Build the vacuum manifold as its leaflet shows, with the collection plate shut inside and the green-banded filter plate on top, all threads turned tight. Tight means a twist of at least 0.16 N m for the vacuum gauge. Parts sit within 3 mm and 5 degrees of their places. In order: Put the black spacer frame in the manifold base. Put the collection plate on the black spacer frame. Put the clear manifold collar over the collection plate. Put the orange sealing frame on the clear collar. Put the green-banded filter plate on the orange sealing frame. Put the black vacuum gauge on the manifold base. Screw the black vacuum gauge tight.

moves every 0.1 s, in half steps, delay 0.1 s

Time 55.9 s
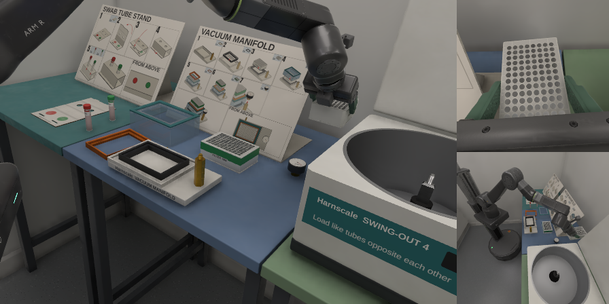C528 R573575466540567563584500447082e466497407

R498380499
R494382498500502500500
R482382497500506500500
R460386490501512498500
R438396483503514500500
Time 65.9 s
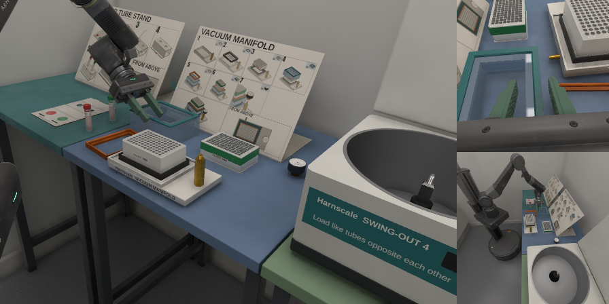C528 R458606480566558451440500420025e412494455

R498498499501500498474
hold
R498490499
R498478496
R500454490
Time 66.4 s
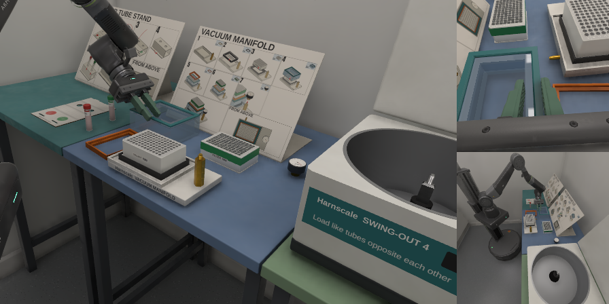C528 R458603480566558451440500420022e412493454

R500430480
R499414454
R501414426
R503428405
R503446395500498497500
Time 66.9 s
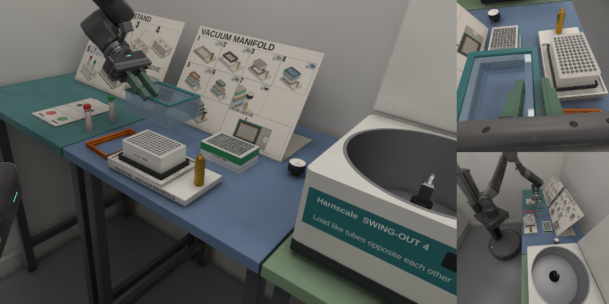C528 R459584465566558452441500420022e409475437

R503468390
R502484387500500500500
R504494388500500500500
R502498394
R502504414501498498500
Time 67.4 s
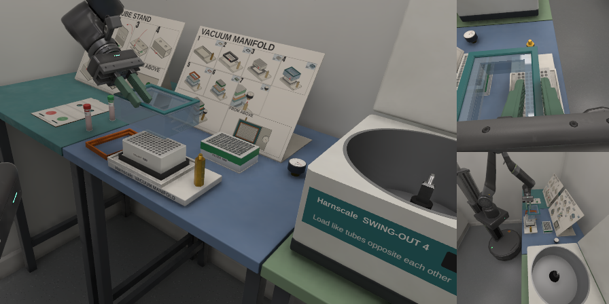C528 R460580432567557452442500419022e408464419

R501512438
R501530466
R500544487
R500550497
R498548499
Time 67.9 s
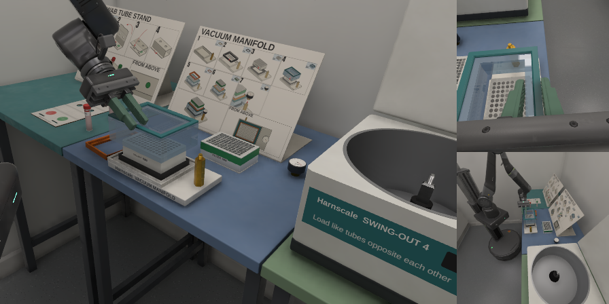C528 R461590426567557453442500418022e413467423

R498532499
R498516499
hold
hold
hold
